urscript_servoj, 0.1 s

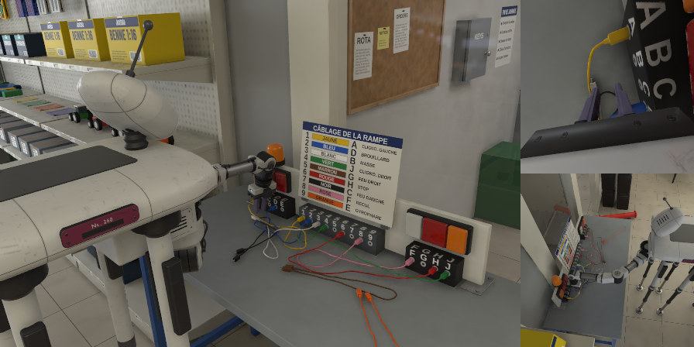R joints -56 96 97 60 -86 -87 -88, 833 341 40, 0 23 -97, 100 -10 -2, 27. Torso joints 636. Base. Camera -255 -865 800, 63 69 -35, 72 -69 -6
servoj([-0.9725, 1.6802, 1.6972, 1.0400, -1.5016, -1.5272, -1.5395])
rq_move(193)
set_torso([0.636])
set_base([0.000, 0.000, 0.0000])

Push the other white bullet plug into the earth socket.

servoj([-0.9856, 1.6716, 1.6988, 1.0605, -1.4921, -1.5193, -1.5492])
